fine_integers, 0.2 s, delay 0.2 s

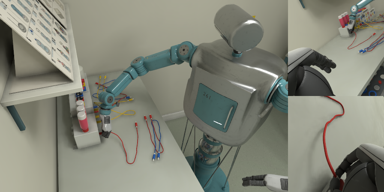R 509 -422 43, 26 -32 -91, 38 90 -21, 0, tips 19 40 104, 19 54 106, 7 45 63. L 290 328 251, -18 -34 -92, -64 75 -15, 96, tips 15 12 123, 21 -106 124, 4 -106 125. Base. Camera 854 321 978, -51 -57 -64, -74 67 0
50912,-42172,4323,4936,27480,-3988,0,1930,4037,10379,1941,5382,10630,659,4498,6273,28978,32802,25064,9363,-26712,3804,9600,1519,1197,12310,2120,-10567,12424,409,-10621,12529,0,0,0

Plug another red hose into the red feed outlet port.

51555,-42378,4671,5037,27367,-3957,0,1964,5397,9661,2172,4003,9781,659,4422,6321,29172,32730,25003,9364,-26695,3783,9600,1519,1197,12310,2120,-10567,12424,409,-10621,12529,0,0,-1
